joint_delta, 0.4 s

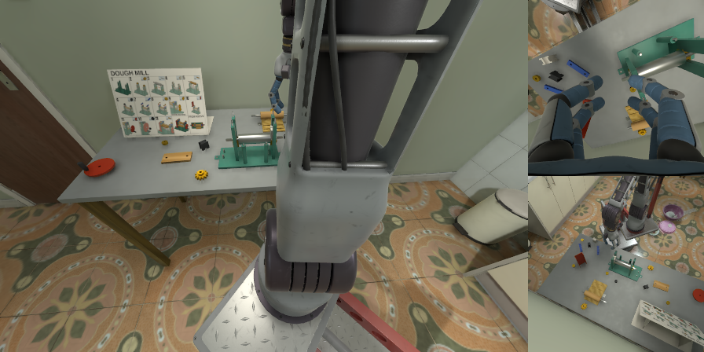R joints 53 4 113 -1 63 -74, 565 -339 223, -1 -1 -100, 93 37 -1, 35, tips 18 -26 147, 18 26 146, -18 26 147, -18 -26 147. Torso joints 308. Base. Head -51 47. Camera 291 128 480, 43 -53 -73, -78 -62 0

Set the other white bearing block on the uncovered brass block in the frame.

R624500586502415711499t500500500i500500500m500500500r500500500 B500500500 E501500
